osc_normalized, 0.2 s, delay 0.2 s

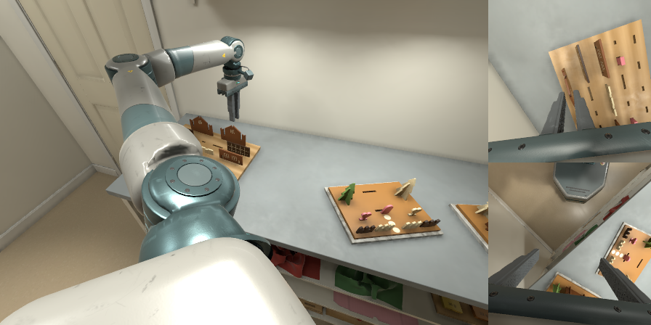R 601 -24 300, 0 0 -100, 0 100 0, 128. L 315 802 161, 0 -1 -100, -85 -53 0, 18. Base. Head 69 43. Camera 84 81 603, 26 68 -68, 93 -36 0

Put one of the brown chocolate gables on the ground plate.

[0.000, 0.000, 0.000, 0.000, 0.000, 0.000, -1.00, -0.197, 0.221, 0.004, -0.005, -0.003, 0.066, 0.72, 0.000, 0.000, 0.000, 0.000, 0.000]
